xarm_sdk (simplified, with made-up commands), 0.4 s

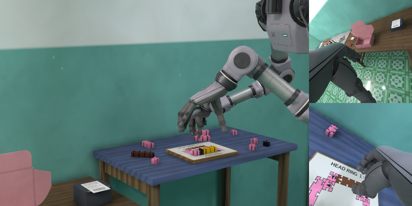R 275 -540 85, 2 0 -100, 31 -95 1, 35, tips 15 22 124, 23 71 125, 5 72 125, -11 40 65, -27 38 59. L 393 287 310, 2 2 -100, -95 32 -1, 96, tips 15 12 123, 26 -105 124, 5 -106 125, -16 -106 122, -40 -102 103. Base. Camera 626 1558 611, -7 -98 -18, -100 8 -1
right.set_servo_cartesian([274.9, -540.2, 85.1, 179.6, -1.0, 17.8])
right.set_gripper_position(310)
right.move_thumb(14.7, 21.7, 124.4)
right.move_index(22.7, 71.4, 125.4)
right.move_middle(5.0, 71.9, 125.2)
right.move_ring(-11.3, 40.3, 65.5)
right.move_little(-27.1, 37.7, 59.1)
left.set_servo_cartesian([392.9, 287.4, 310.1, -179.4, 1.3, -108.5])
left.set_gripper_position(850)
left.move_thumb(15.0, 12.0, 123.1)
left.move_index(25.9, -105.4, 124.4)
left.move_middle(5.0, -106.2, 125.3)
left.move_ring(-16.1, -106.3, 121.7)
left.move_little(-39.7, -102.0, 103.2)
base.move(0.0, 0.0, 0.0)

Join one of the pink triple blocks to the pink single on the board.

right.set_servo_cartesian([254.1, -651.4, 84.8, 179.9, -0.7, 5.5])
right.move_thumb(14.7, 21.8, 124.4)
right.move_index(23.2, 71.3, 125.5)
right.move_middle(5.0, 72.6, 124.6)
right.move_ring(-11.5, 40.3, 65.7)
right.move_little(-27.1, 37.7, 58.9)
left.set_servo_cartesian([392.9, 287.2, 310.0, -179.4, 1.4, -108.5])
